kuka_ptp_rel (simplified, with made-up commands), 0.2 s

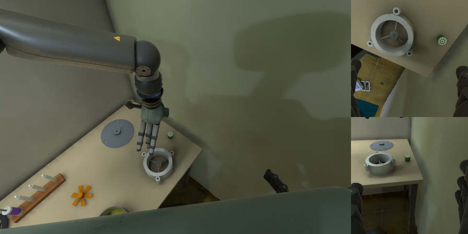R joints -65 -4 52 129 -72 33 86, 181 -278 227, 80 55 -23, 58 -81 10, 126, tips 0 -75 145, 23 74 147, 0 74 147, -23 74 147. L joints 106 14 -112 108 -69 12 -20, 443 30 252, -4 2 -100, 92 -40 -5, 126, tips 0 76 145, 23 -103 129, 0 -74 147, -23 -103 129. Torso joints 898. Base. Camera 124 -10 777, 57 -6 -82, -11 -99 0

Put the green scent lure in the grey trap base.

R: PTP_REL {A1 0.06, A2 0.08, A3 0.02, A4 -0.06, A5 0.00, A6 0.00, A7 0.07}
L: PTP_REL {A1 -0.47, A2 -0.41, A3 -0.11, A4 -0.82, A5 0.00, A6 -0.05, A7 0.60}
L: SET_thumb({thumb_x 0.0, thumb_y -2.2, thumb_z 0.1})
L: SET_middle({middle_x 0.0, middle_y 2.0, middle_z 0.0})
